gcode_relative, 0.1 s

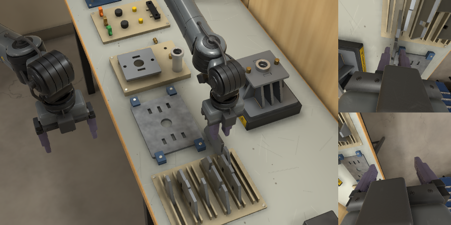R 355 -102 246, 0 0 -100, 0 -100 0, 94. L 370 271 99, 0 0 -100, -1 -100 0, 24. Base. Camera 990 -113 1070, -59 23 -78, 37 93 -1

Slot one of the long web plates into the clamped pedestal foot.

T2 G91 G1 X-0.8 Y0.4 Z-4.1
